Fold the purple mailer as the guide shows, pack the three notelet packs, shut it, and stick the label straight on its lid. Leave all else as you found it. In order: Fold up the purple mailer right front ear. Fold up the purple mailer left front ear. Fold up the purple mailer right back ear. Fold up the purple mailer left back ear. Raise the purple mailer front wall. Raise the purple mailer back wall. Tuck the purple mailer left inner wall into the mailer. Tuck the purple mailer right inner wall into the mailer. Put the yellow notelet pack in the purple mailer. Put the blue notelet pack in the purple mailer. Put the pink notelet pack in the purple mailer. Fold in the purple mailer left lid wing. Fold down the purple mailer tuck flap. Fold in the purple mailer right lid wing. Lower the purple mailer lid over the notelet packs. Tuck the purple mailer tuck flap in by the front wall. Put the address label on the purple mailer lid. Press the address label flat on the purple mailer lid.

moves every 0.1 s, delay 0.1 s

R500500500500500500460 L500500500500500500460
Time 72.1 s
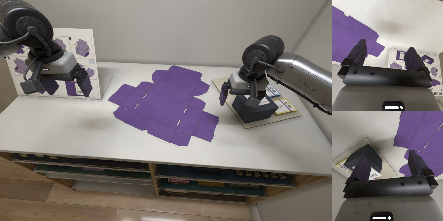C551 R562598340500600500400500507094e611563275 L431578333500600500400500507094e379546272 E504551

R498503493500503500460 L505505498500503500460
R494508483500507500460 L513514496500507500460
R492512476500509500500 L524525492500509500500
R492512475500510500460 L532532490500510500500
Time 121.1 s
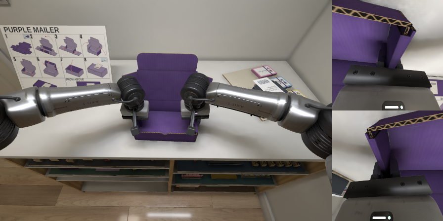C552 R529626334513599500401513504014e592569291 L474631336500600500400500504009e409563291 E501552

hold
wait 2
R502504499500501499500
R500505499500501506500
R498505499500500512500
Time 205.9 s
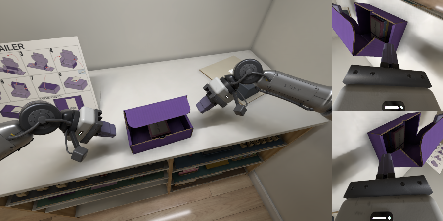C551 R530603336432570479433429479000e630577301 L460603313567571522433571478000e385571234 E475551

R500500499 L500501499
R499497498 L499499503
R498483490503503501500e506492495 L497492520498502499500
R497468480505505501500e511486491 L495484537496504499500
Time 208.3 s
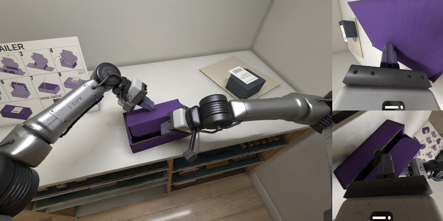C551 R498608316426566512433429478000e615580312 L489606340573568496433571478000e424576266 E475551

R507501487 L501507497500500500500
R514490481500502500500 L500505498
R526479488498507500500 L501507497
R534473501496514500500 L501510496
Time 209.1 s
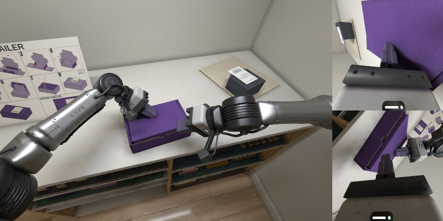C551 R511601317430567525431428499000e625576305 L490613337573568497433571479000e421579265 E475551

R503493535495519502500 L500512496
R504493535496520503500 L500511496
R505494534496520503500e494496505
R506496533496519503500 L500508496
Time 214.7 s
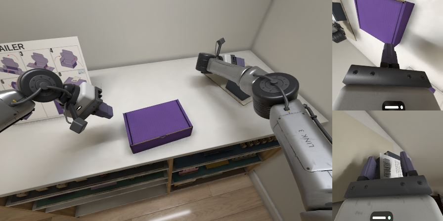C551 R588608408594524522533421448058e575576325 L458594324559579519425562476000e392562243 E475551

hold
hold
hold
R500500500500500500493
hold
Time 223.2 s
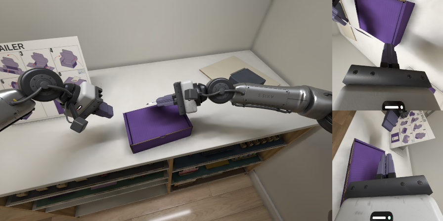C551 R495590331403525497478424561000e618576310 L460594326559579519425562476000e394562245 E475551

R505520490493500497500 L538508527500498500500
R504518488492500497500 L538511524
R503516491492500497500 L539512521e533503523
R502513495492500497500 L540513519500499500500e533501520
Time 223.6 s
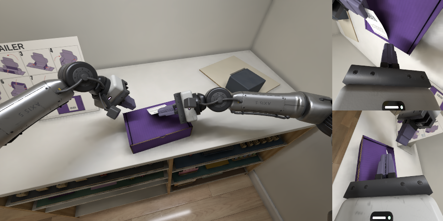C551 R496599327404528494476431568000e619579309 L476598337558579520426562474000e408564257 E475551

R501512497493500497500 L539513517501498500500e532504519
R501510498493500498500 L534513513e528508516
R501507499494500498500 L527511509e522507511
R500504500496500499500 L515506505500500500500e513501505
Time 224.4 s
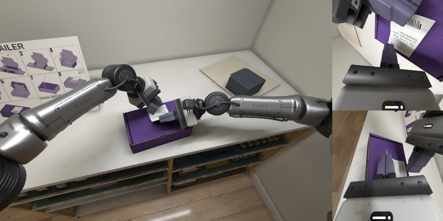C551 R496605326406531490473443577000e619581309 L495605345558579521426562473000e425566267 E475551

hold
L499512499
L498523499
L498526498
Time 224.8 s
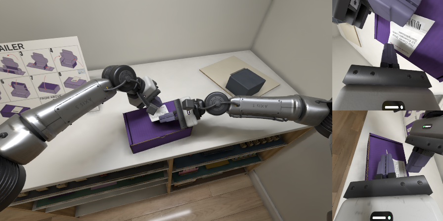C551 R496605326406531490473443577000e619581309 L495607345558579521426562474000e424567266 E475551

L500519499
L500510500
R500500500500500500516
hold
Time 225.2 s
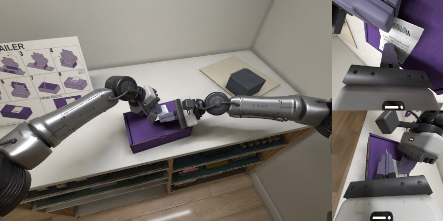C551 R496605326406532490473443577000e619581309 L495614344558579521426562474000e424571266 E475551

hold
hold
hold
hold
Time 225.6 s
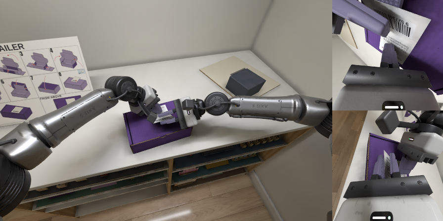C551 R496605326406531490473443577016e619581309 L495614344558578521426562474000e423571266 E475551

R501499498
R502498493
R505496487
R508494482
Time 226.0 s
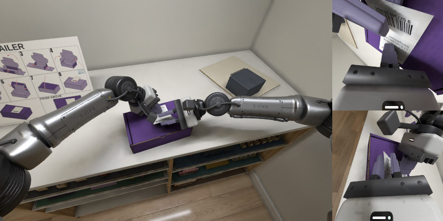C551 R497605324406531490473443577017e619580309 L495614344558578521426562474000e423571266 E475551

R513492482500500498500
R526489494501500493500e521479486
R539486511501500488500 L501502499
R546485522501500485500 L502494495
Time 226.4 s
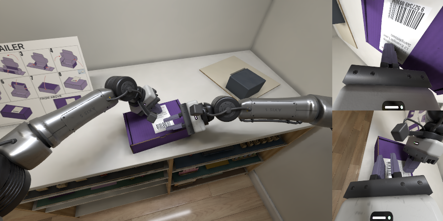C551 R503601319407535490470443577017e625575305 L495614344558578521426562474000e424571266 E475551

R546486527501500484534 L504486489
R544487531502500484500 L507486480
R543487534502500483500 L509494475
R542487536502500483500 L506509482
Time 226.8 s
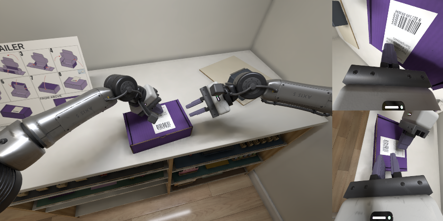C551 R522596330417555491459449576017e634570298 L496610340558579521426562474000e421568265 E475551

R540488536501500484500e499489500 L503519493
R534490531501500484500 L500516499
R526493524502500483500 L501504500
R517497516502500483500 L502494495
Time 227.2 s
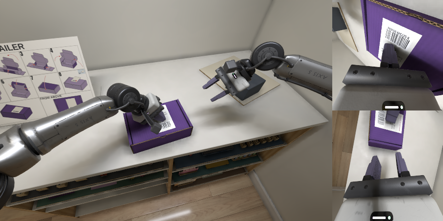C551 R538591343432573493448459575043e634566297 L498615335558579521426562474000e418569264 E475551

R512498511502500485500 L504486489
R506499505501500490500 L507486480
R502500502 L508495475
L507509481
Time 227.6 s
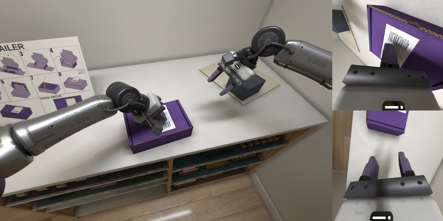C551 R544589349448585495441468574051e631563300 L500611331558579521426562473000e417565263 E475551

L503519492e498504499
L501515499
L500504501
L499494501
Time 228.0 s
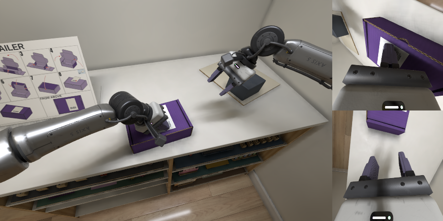C551 R544590349448585495441468574051e631563300 L501615326558579521426562473000e415565262 E475551

L496483500
L483472496
L468469492500500500540
L455474489500500500540
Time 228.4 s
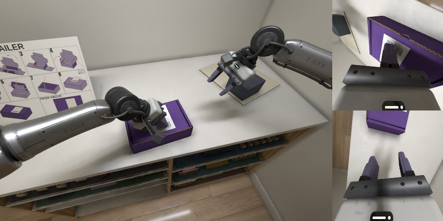C551 R544590349448585495441468574051e630563300 L499609325558579521426562473000e413562260 E475551

L449482487500500500540
L447486487500500500540e465497470
L447487487499500500540e468496469
L447486487500500500536
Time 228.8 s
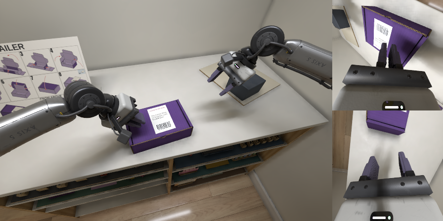C551 R544590349448585495441468574051e631563300 L479600320558579521426562473014e398560249 E475551

L449487487500500500500
L458489489
L469493492
L479495495
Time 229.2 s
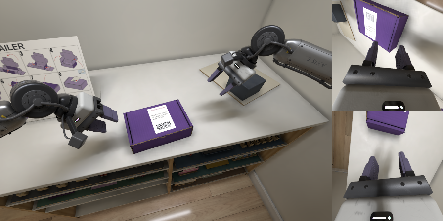C551 R544589348448585495441468574051e631563300 L458594315558579521426562473050e387559236 E475551

L487497497
L494498499
L498500500
hold
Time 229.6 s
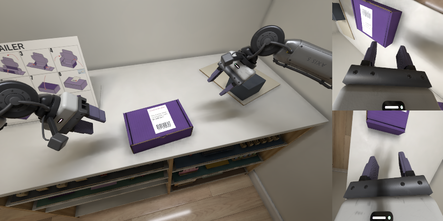C551 R544589349448585495441468574051e631563300 L452593313558579521426562473050e385560233 E475551

hold
hold
hold
hold
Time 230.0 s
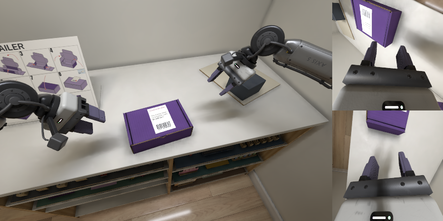C551 R544589349448585495441468574051e631563300 L451593313558579521426562473050e384560233 E475551

hold
hold
hold
hold
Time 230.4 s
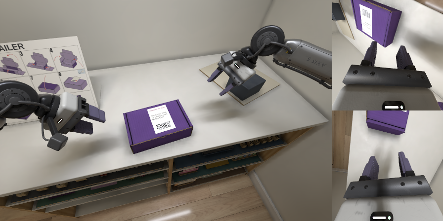C551 R544589349448585495441468574051e631563300 L451593313558579521426562473050e385560233 E475551

done
